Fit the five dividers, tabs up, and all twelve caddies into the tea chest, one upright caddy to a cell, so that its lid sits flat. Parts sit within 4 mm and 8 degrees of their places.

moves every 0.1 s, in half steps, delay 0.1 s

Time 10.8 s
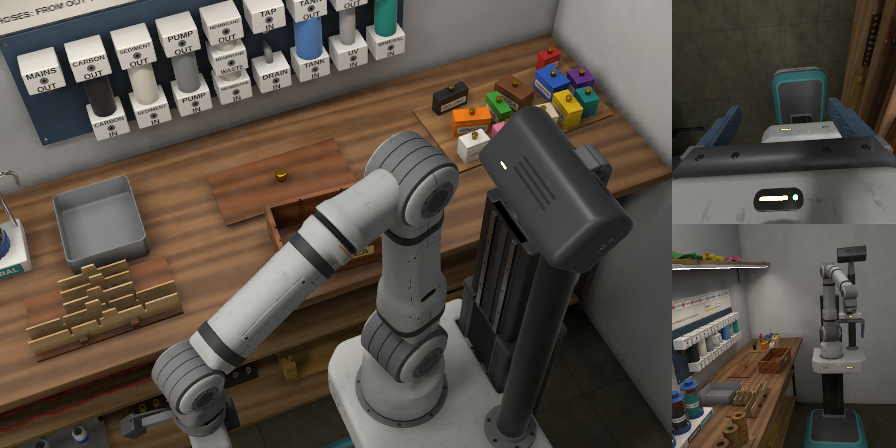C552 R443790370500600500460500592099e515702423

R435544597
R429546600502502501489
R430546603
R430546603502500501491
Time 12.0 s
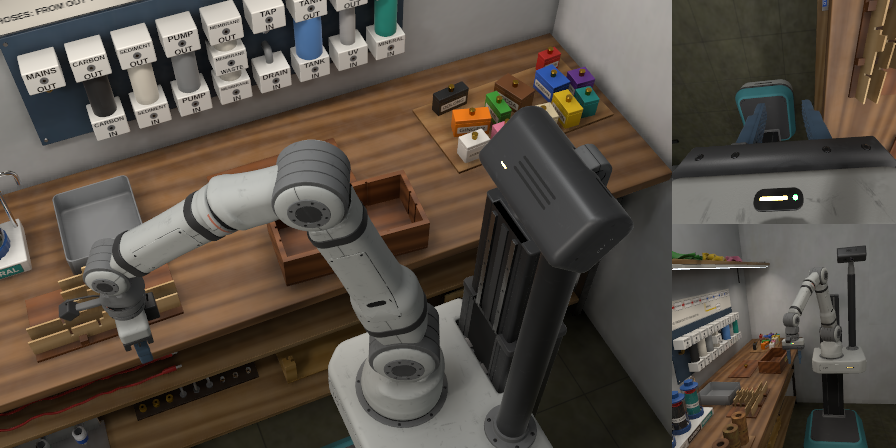C552 R400819434500600499462501593044e479709427

R427546603
R430546603503502500491
R431546601
R431546598502500501493
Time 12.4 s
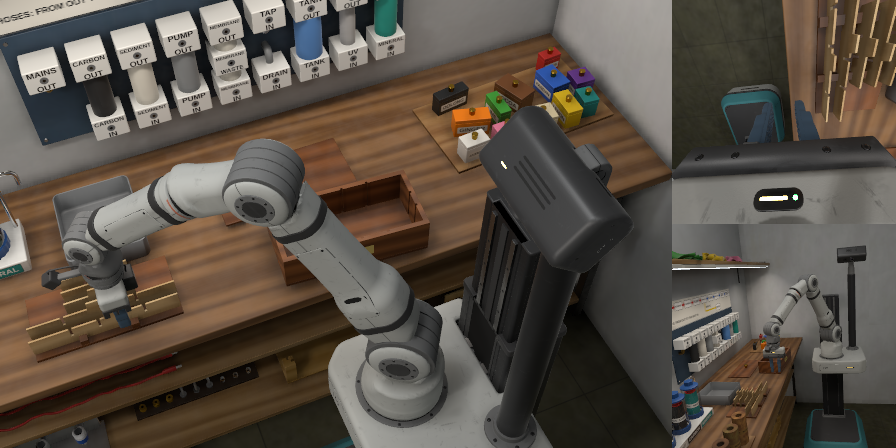C552 R386828456501600500463501593026e462718437

R437546588
R447546573
R466546547
R484546523
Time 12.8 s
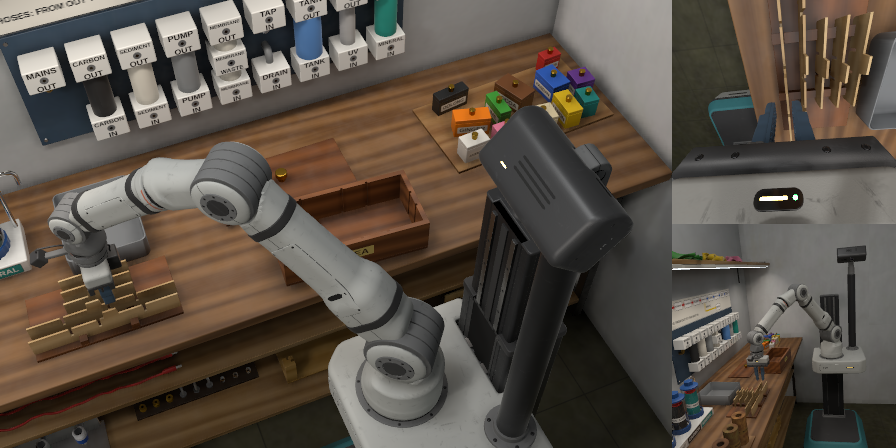C552 R376839471501600500463501593019e451729446

R494534508
R497522500500502500500
R498510499
hold
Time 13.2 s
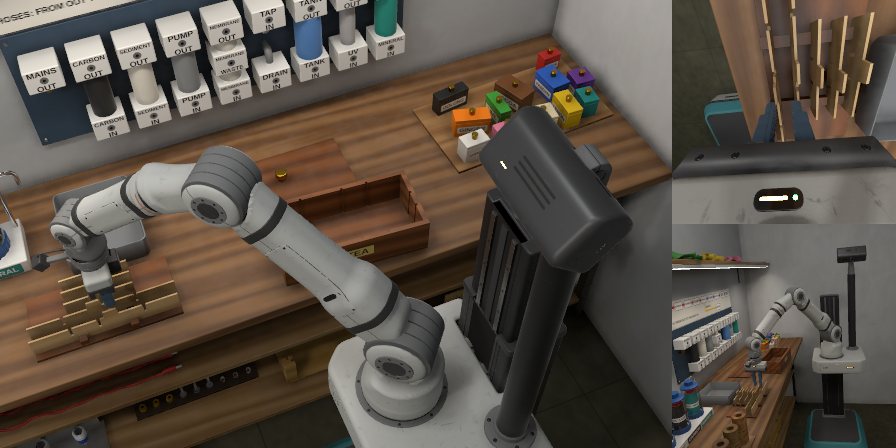C552 R375844472501600500463501593019e448732447

hold
hold
R496514489500498500500
R494530479500496500500
R497538482
